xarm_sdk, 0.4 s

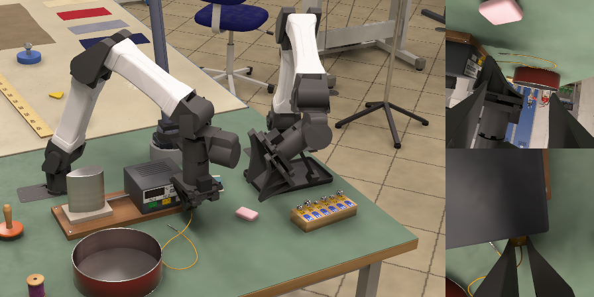R 294 -59 41, 2 2 -100, -10 99 2, 15. L 371 75 102, -9 -81 -58, 100 -9 -3, 75. Camera 1617 -569 956, -80 36 -48, 39 92 3
right.set_servo_cartesian([294.1, -59.1, 40.6, 179.0, 1.4, -174.3])
right.set_gripper_position(170)
left.set_servo_cartesian([371.1, 75.2, 102.0, -176.9, 54.4, 87.6])
left.set_gripper_position(849)

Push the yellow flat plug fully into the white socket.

right.set_servo_cartesian([290.7, -60.9, 40.8, 179.4, 1.6, -174.2])
right.set_gripper_position(144)
left.set_servo_cartesian([371.2, 74.9, 102.1, -176.9, 54.3, 87.6])
